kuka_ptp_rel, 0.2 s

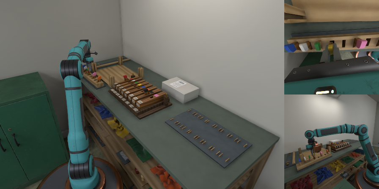R joints -65 20 76 0 85 -130, 394 723 953, 0 0 -100, 27 -96 0, 11. Base. Camera -12 -847 1610, 45 73 -51, 85 -53 -1

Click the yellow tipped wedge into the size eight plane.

PTP_REL {A1 0.74, A2 -0.82, A3 -2.40, A4 0.06, A5 3.29, A6 4.22}
GRIP(0.0)
